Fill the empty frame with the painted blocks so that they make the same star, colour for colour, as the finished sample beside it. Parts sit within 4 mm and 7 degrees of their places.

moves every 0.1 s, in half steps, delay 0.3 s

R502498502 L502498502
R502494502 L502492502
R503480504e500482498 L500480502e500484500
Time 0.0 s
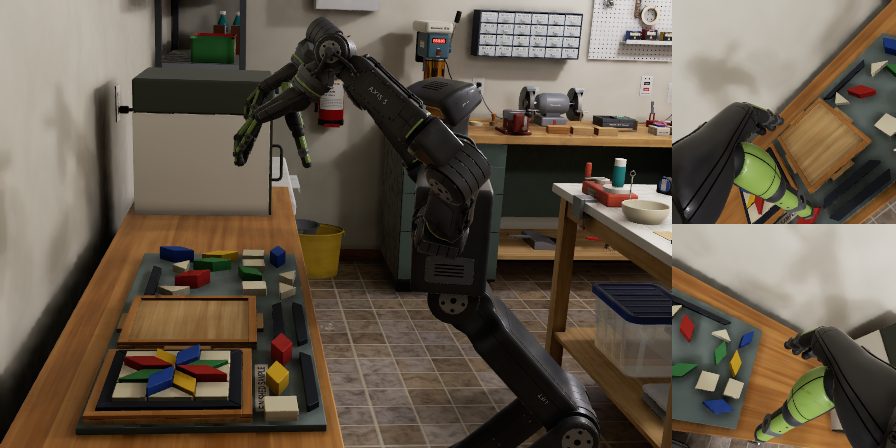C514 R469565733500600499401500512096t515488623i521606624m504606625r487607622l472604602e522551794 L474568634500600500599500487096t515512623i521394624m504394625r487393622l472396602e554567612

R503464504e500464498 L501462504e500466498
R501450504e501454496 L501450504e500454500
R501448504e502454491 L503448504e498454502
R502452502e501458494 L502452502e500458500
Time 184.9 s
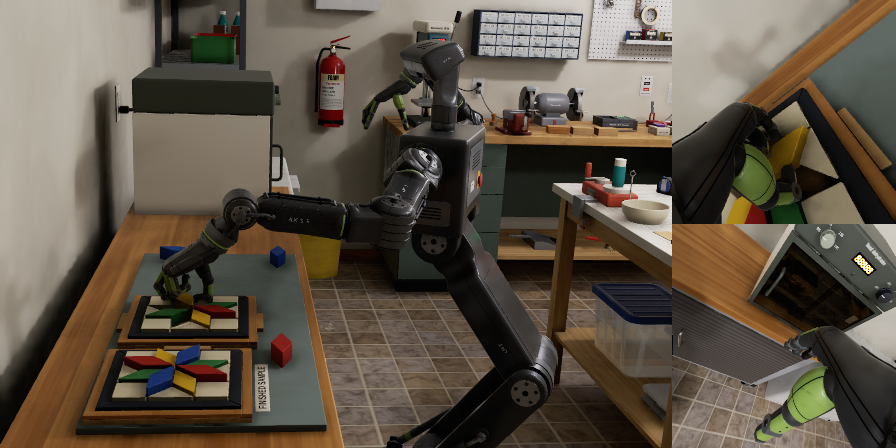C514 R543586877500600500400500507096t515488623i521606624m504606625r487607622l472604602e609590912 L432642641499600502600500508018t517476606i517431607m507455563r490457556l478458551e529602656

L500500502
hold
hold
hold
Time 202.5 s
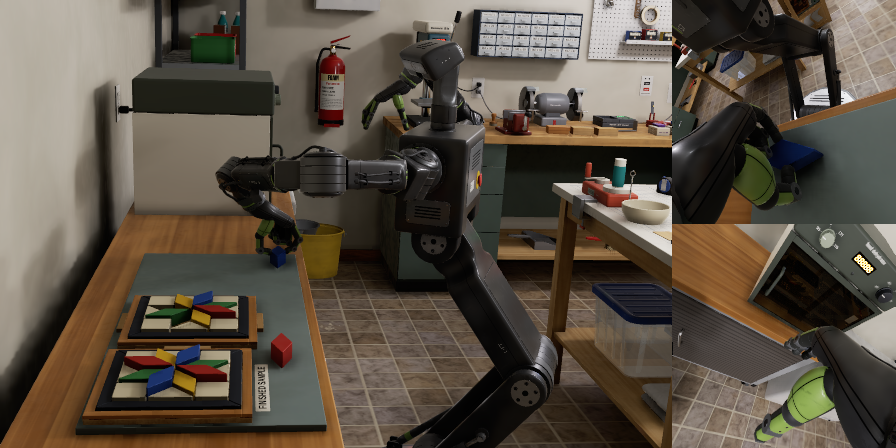C514 R543586877500600499400500507096t515488623i521606624m504606625r487607622l472604602e609590912 L472644733500600500409500459018t517476606i517431607m507456569r490460561l479460555e497583673

L492450473500482500500
L484442450500466500500
L476456425500454500500m500499498r499499499l500499499
L471476410500446500500
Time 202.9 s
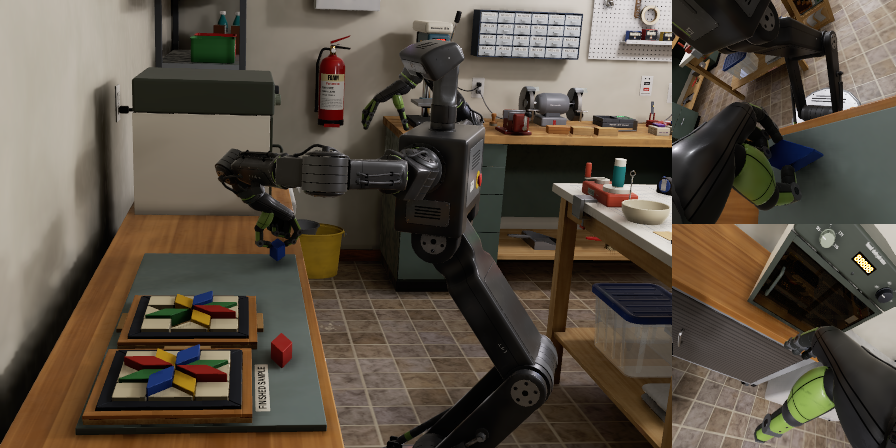C514 R543586878500600499400500507096t515488623i521606624m504606625r487607622l472604602e609590912 L472638732500600500410500456018t517476607i517431607m507456565r490459558l479459552e498582672

L470490406500440500500
L469496410500436500500r500499499
L470498414498436500500
L470498416498434500500
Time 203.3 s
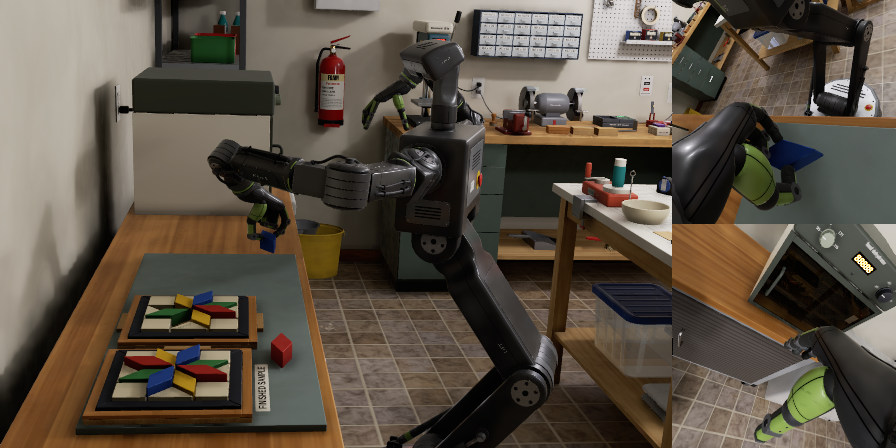C514 R543586877500600499400500507096t515488623i521606624m504606625r487607622l472604602e609590912 L466630715500600500431500427018t517476607i517431607m507455563r490458557l478458551e508586664

L471498418498434500500
L473498420498432500500e538530488
L474498422498432500500e535532491
L472498422498430502500e531530492
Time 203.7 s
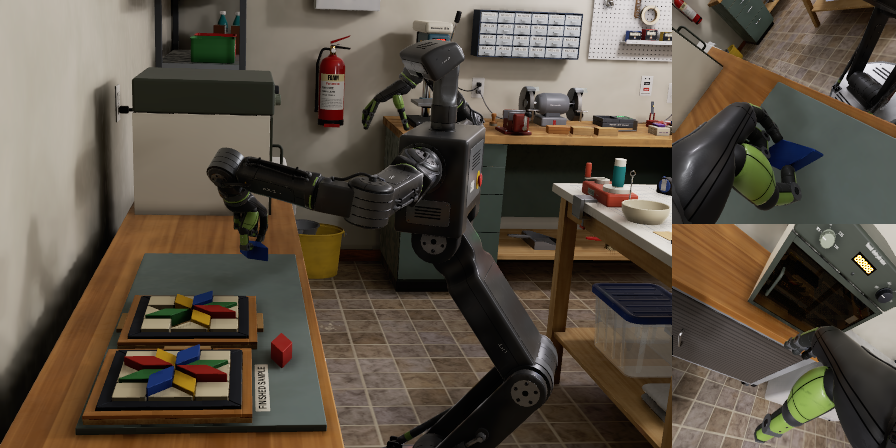C514 R543586877500600499400500507096t515488623i521606624m504606625r487607622l472604602e609590912 L460630696500600500474500403018t517476607i517431607m507455563r490458556l478458551e519593659

L472498424498432502500e529524494
L474500422498432500500
L472498422500432500500
L472498422498432500500
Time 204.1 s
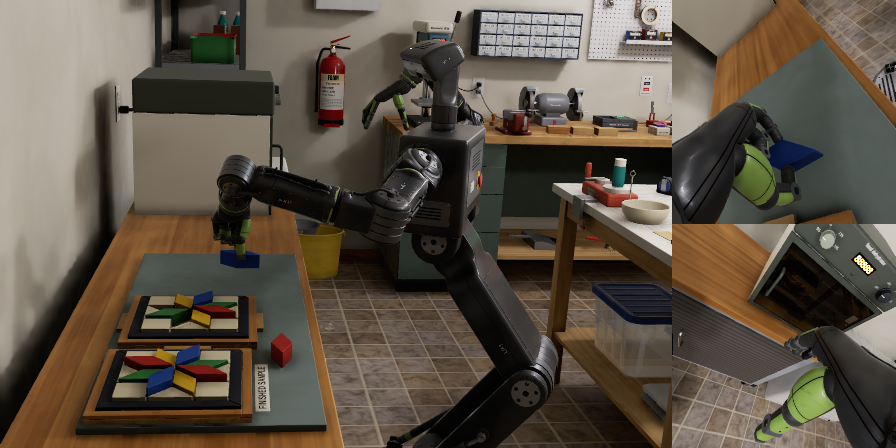C514 R543586877500600500400500507096t515488623i521606624m504606625r487607622l472604602e608590912 L454630681500600500519500402018t517476607i517431607m507455563r490458556l478458551e527599656

L471498420498432500500
L471496418498434500500
L468496417498436500500
L468498415498436500500e492498502
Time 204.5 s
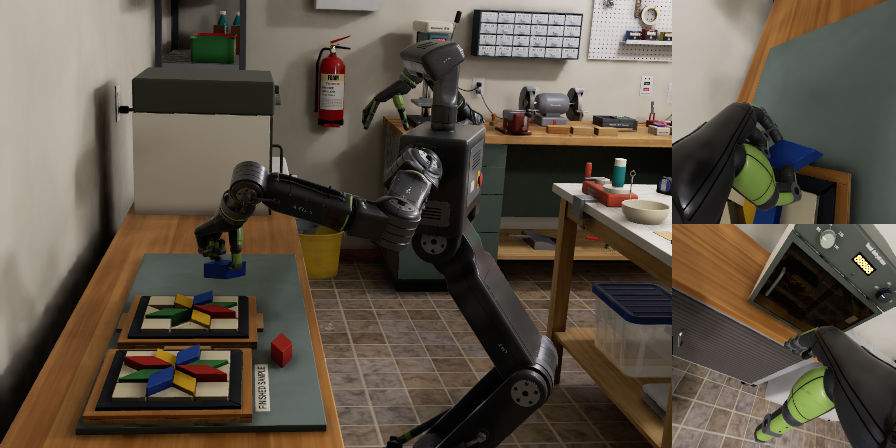C514 R543586877500600500400500507096t515488623i521606624m504606625r487607622l472604602e609590912 L448630661501600501570500428018t517476607i517431607m507455563r490458556l478458551e531602656

L467498411496438503500
L465496409496442501500
L466498415498450500500
L470500424498460500500
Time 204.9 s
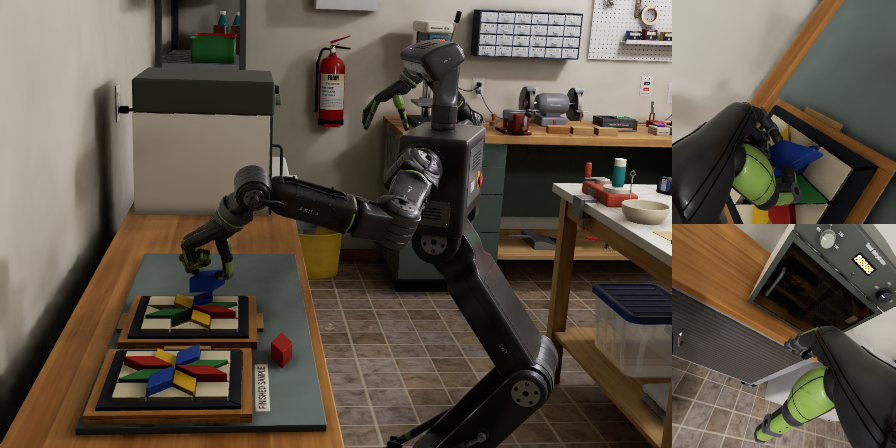C514 R543586877500600500400500507096t515488623i521606624m504606625r487607622l472604602e609590912 L442630645501600501593500464018t517476607i517431607m507455563r490458556l478458551e531602656

L478506441496474501500t501493498r500499499
L484506464496488501500
L491504486498496500500
L495498497
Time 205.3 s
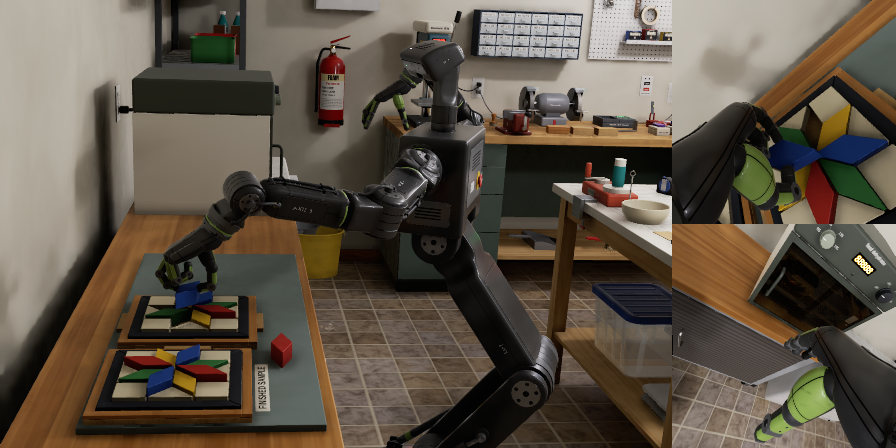C514 R543586877500600500400500507096t515488623i521606624m504606625r487607622l472604602e608590912 L435631624500600502600500504018t517476607i517431607m507455563r490458556l478458551e525597657

L498496502498500500500
hold
hold
L500498502
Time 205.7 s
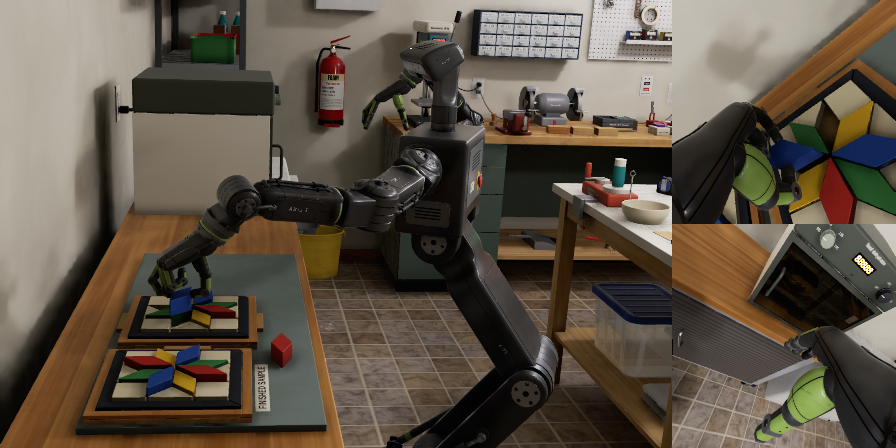C514 R543586877500600500400500507096t515488623i521606624m504606625r487607622l472604602e608590912 L434632620500600501600500507018t517476607i517431607m507455563r490457556l478458551e521594658

hold
L501498504
L499498506
hold
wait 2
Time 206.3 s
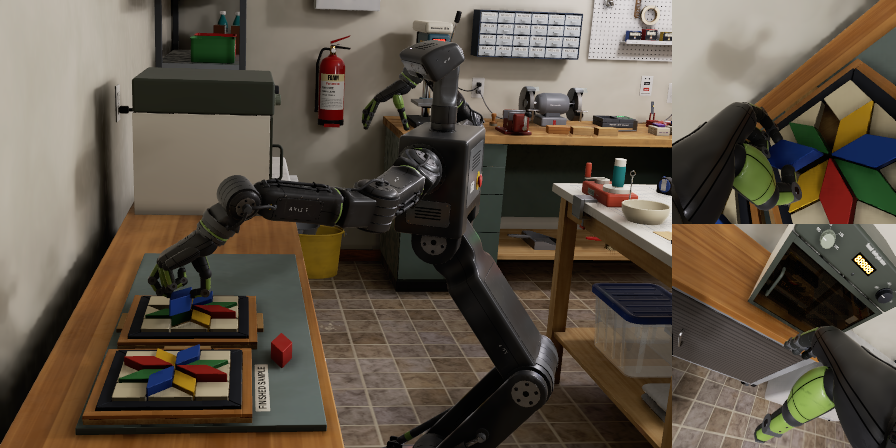C514 R543586877500600500400500507096t515488623i521606624m504606625r487607622l472604602e608590912 L434632620500600500600500507018t517476607i517431607m507455563r490457556l478458551e521594658

L502500502504502499500
L502502502506502499500
L500502502504502499500
L498502502
L500504502
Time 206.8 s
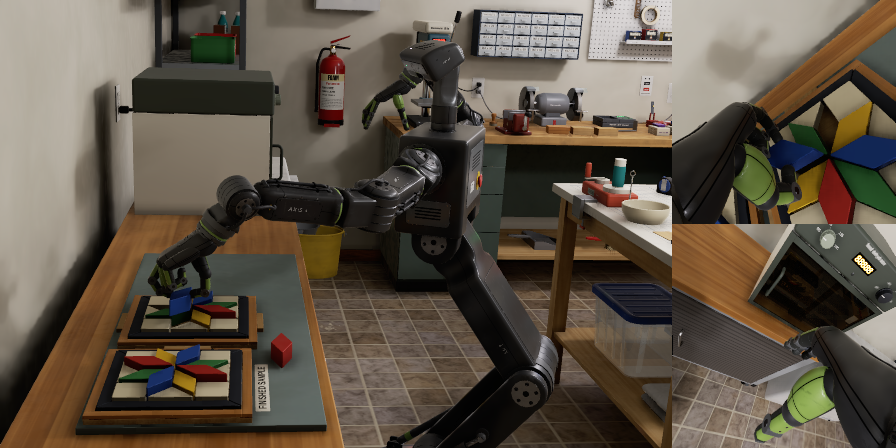C514 R543586877500600500400500507096t515488623i521606624m504606625r487607622l472604602e608590912 L434632621500600501600500507018t517476607i517431607m507455563r490457556l478458551e521594658

L500508502
L501512504
L501514504
L500516502
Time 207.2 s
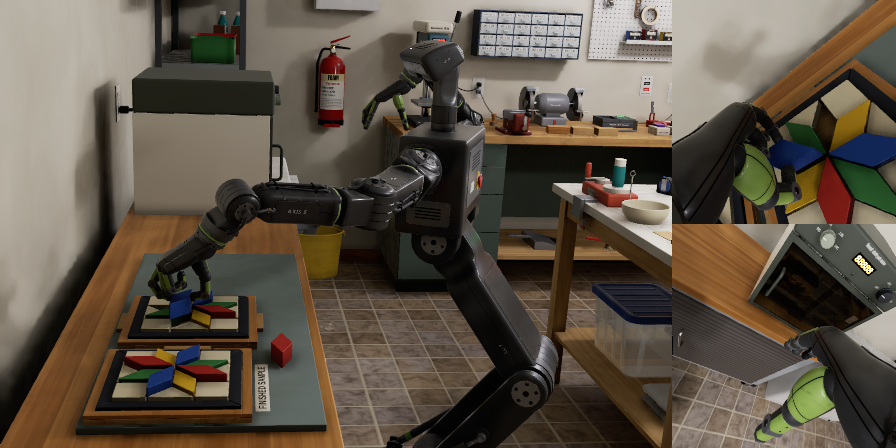C514 R543586877500600500400500507096t515488623i521606624m504606625r487607622l472604602e608590912 L434634621500600503600499506018t517476607i517431607m507455563r490457556l478458551e520593659

L500516502
L500516502
L500514502
L500510502
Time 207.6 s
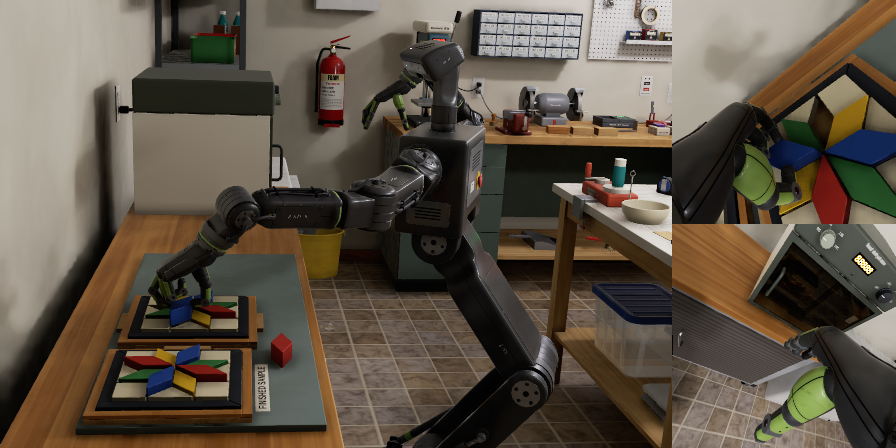C514 R543586877500600500400500507096t515488623i521606624m504606625r487607622l472604602e608590912 L434637621501600503600499506018t517476607i517431607m507455563r490457556l478458551e520594658

L500506502
hold
hold
Lt500495498i500505499
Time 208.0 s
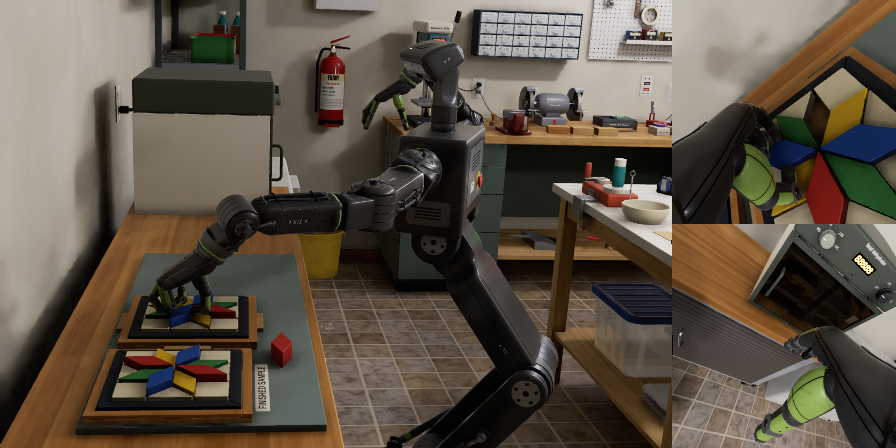C514 R543586877500600500400500507096t515488623i521606624m504606625r487607622l472604602e608590912 L434641621501600503600499506018t517476607i517431607m507455563r490457556l478458551e520594658

Lt500498500i500502500
Lt500501500i500499500
Lt500503500i500498499
Li500498499
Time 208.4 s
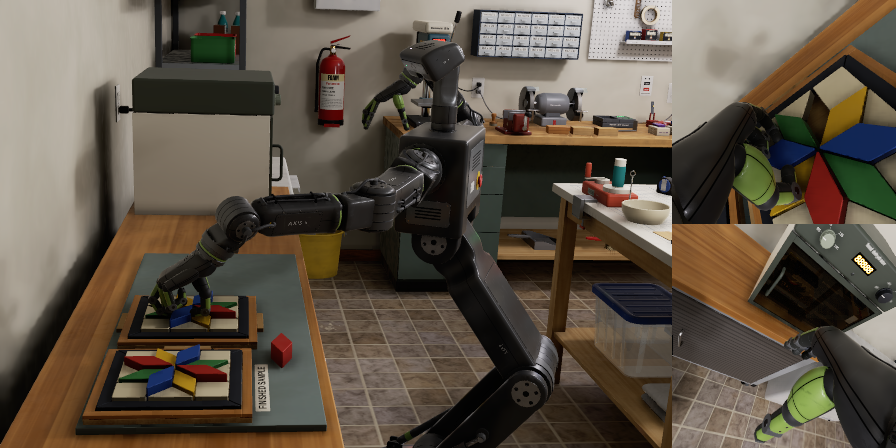C514 R543586877500600500400500507096t515488623i521606624m504606625r487607622l472604602e608590912 L434641621500600503600499506018t517476606i517431608m507455563r490457556l478458551e520594658

hold
hold
L500488502
L504478501
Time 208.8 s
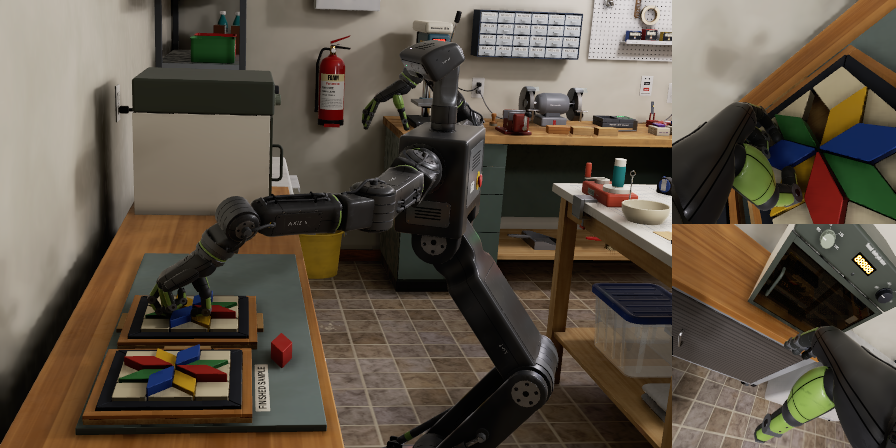C514 R543586877500600500400500507096t515488623i521606624m504606625r487607622l472604602e608590912 L434641621500600503600499506022t517478606i517428607m507455563r490457556l478458551e520594658

L515474495500498500500m500501504r500502504l501502502
L530476486500496500500m500501506l500501503
L556482472500490500500m500500506r500502507l500502506
L578486461500484500500m500500506e563542487
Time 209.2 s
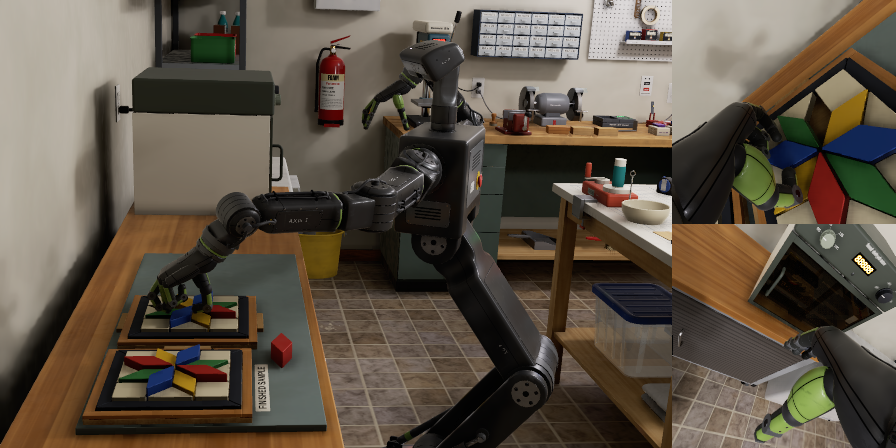C514 R543586877500600500400500507096t515488623i521606624m504606625r487607622l472604602e608590912 L434639620500600503600499506022t517479606i517428607m507455563r490457556l478458551e521594658

L596492452498476500500m500500505r500500504l500500503e573552487
L602496448498470500500r500500502l501500502e576548492
L607498443496468499500m500500502r500500502
L601498446496470499500r500500502
